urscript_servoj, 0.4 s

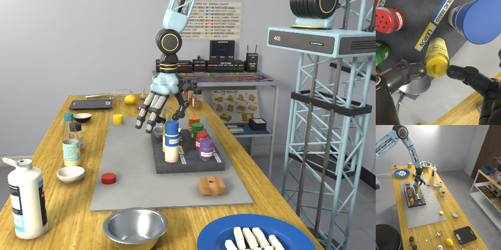R joints -2 51 -7 111 18 19 -31, 659 -36 1048, 0 0 -100, 98 21 0, 30, tips 0 -31 158, 30 104 172, 0 23 160, -30 104 172. Torso joints 824. Base. Camera 1219 1116 1455, -46 -83 -31, -88 48 2
servoj([-0.0415, 0.8859, -0.1267, 1.9372, 0.3107, 0.3384, -0.5494])
rq_move(204)
set_thumb([0.000, -0.031, 0.158])
set_index([0.030, 0.104, 0.172])
set_middle([0.000, 0.023, 0.160])
set_ring([-0.030, 0.104, 0.172])
set_torso([0.824])
set_base([0.000, 0.000, 0.0000])

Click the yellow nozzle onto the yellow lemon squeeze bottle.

servoj([-0.0394, 0.8859, -0.1259, 1.9382, 0.3105, 0.3372, -0.5507])
rq_move(201)
set_middle([0.000, 0.024, 0.160])
set_ring([-0.030, 0.104, 0.173])
